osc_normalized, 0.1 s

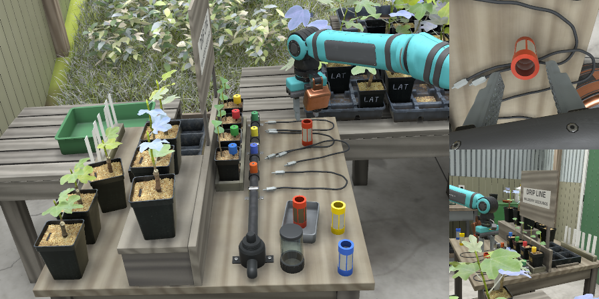R 658 -528 107, 0 0 -100, -90 -44 0, 48. Camera 513 933 893, 23 -82 -52, -97 -22 -9

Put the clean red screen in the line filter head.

[0.000, 0.003, -0.030, 0.000, 0.000, 0.000, 0.13]
